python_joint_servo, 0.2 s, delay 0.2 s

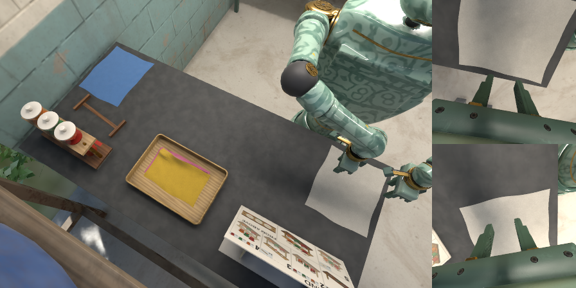R joints 112 -3 -116 100 -98 73 -13, 363 61 153, 0 0 -100, -100 0 0, 39. L joints 48 52 -46 130 122 -139 26, 367 242 154, 1 0 -100, -100 0 -1, 39. Torso joints 343. Base. Camera 825 -174 1035, -33 -21 -92, -49 87 -2
right.servo_j([1.949, -0.049, -2.017, 1.748, -1.718, 1.272, -0.235])
right.gripper.move(0.039)
left.servo_j([0.838, 0.906, -0.801, 2.265, 2.136, -2.433, 0.460])
left.gripper.move(0.039)
torso.move(0.343)
base.move(0.000, 0.000, 0.000)

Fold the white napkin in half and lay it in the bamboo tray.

right.servo_j([1.950, -0.048, -2.017, 1.750, -1.719, 1.272, -0.233])
left.servo_j([0.839, 0.907, -0.802, 2.267, 2.136, -2.434, 0.462])
base.move(0.000, 0.008, 0.000)
